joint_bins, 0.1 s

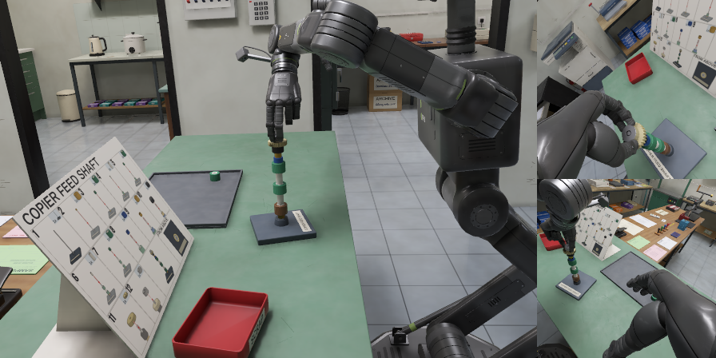R joints 121 71 -79 118 115 -73 39, 376 -194 337, -16 39 -91, 92 39 0, 96, tips 15 -12 123, 21 106 124, 4 106 125, -13 107 122, -28 104 102. L joints 125 17 -107 94 104 -116 157, 451 128 242, 3 0 -100, -3 -100 0, 18, tips 15 -30 124, 24 -63 125, 6 -63 125, -10 -43 56, -22 -42 51. Torso joints 251. Base. Camera 364 1199 540, 10 -93 -35, -99 -8 -6

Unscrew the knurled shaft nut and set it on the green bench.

128 128 128 128 128 128 128 255 128 128 128 128 128 128 128 128 128 128 128 128 128 128 128 129 127 126 125 132 128 132 8 128 128 128 128 128 128 128 128 128 128 128 128 128 128 128 128 128 128 128
